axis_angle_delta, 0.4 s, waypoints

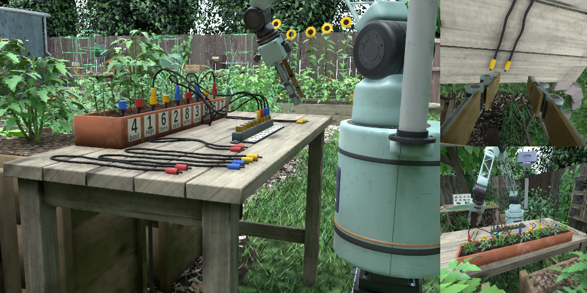R 371 -560 106, -41 -29 -86, 8 -96 28, 57. Camera 20 1204 228, 35 -92 -18, -93 -36 1

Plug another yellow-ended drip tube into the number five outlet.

position: -1.2 -1.1 -4.0; rotation: 0.55 0.60 -0.58 28.1
